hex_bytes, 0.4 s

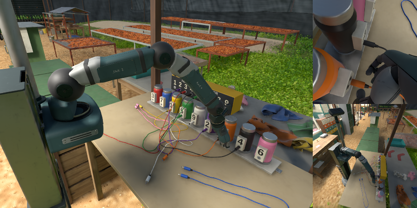R 338 622 811, 6 77 64, 38 57 -72, 21, tips 16 22 107, 17 73 108, 6 42 70. Base. Camera 1540, 0 46 89, 100 0 0

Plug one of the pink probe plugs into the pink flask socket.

67B70469E7FD801781C908008008007FE7F27FF7FD80B81D800800800
